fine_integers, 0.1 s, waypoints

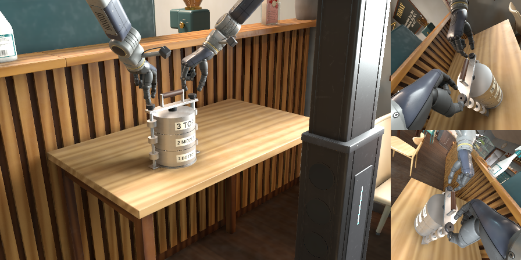R 481 -90 241, 6 10 -99, 36 92 12, 20, tips 15 22 124, 15 71 125, 6 43 74, -10 41 66, -21 39 59. L 485 82 241, 6 -10 -99, -58 80 -12, 19, tips 15 -23 124, 15 -71 125, 6 -44 74, -10 -41 66, -22 -40 59. Base. Camera -528 814 579, 70 -63 -34, -68 -74 -2
48136,-9023,24055,5811,30457,1754,1988,1507,2235,12431,1525,7104,12521,595,4343,7395,-1013,4051,6588,-2114,3923,5950,48529,8203,24070,-9572,29585,-1792,1904,1504,-2318,12425,1491,-7080,12541,633,-4362,7390,-990,-4052,6606,-2164,-3952,5909,0,0,0

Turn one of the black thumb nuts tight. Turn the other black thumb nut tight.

48245,-9056,23974,-3527,31286,1862,2041,1519,2224,12434,1509,7100,12514,578,4390,7375,-1016,4049,6583,-2145,3937,5804,48856,8014,24219,-17724,25044,-1631,1814,1487,-2302,12425,1474,-7055,12539,623,-4379,7367,-993,-4067,6524,-2110,-3940,5819,-6,-2,2
